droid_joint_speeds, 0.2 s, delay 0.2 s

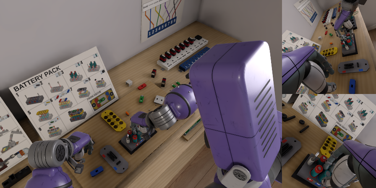R joints 106 33 -85 125 45 -95 89, 463 -34 94, -1 0 -100, 100 0 -1, 18, tips 14 29 125, 24 61 126, 6 62 125, -10 43 56. L joints 80 52 -27 108 89 -90 -20, 486 207 184, 0 0 -100, -46 89 0, 19, tips 15 -30 124, 24 -63 125, 6 -64 125, -10 -40 66. Torso joints 411. Base. Camera 108 333 889, 47 -49 -73, -70 -71 3

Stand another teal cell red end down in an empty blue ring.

[0.02, 0.00, 0.02, 0.02, 0.03, -0.03, 0.00, 0.76, 0.000, 0.000, 0.000, 0.000, 0.000, 0.000, 0.000, 0.005, -0.001, 0.000, 0.000, 0.000, 0.00, 0.00, 0.00, 0.00, 0.00, 0.00, 0.00, 0.80, 0.000, 0.000, 0.000, 0.000, 0.000, 0.000, 0.000, 0.000, 0.000, 0.000, 0.000, 0.000, 0.000, 0.000, 0.000, 0.00]
